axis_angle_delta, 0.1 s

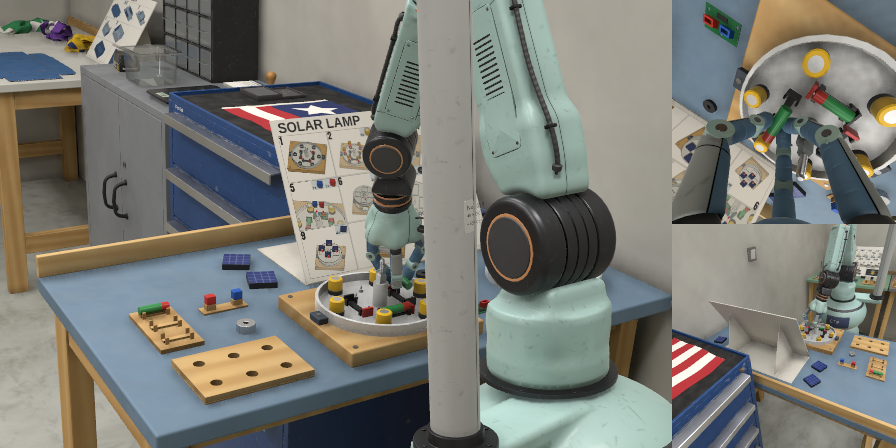R 338 -107 70, 15 -26 -95, 15 96 -24, 7, tips 0 -22 146, 6 3 145, -5 3 145. Base. Camera -664 842 655, 73 -60 -34, -62 -78 4

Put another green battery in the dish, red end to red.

position: 0.0 -0.1 -0.3; rotation: 0.00 0.00 -1.00 0.5; gripper: 0.0; thumb: 0.0 1.2 -0.5; index: -1.3 -0.7 -0.8; middle: 1.3 -0.7 -0.8
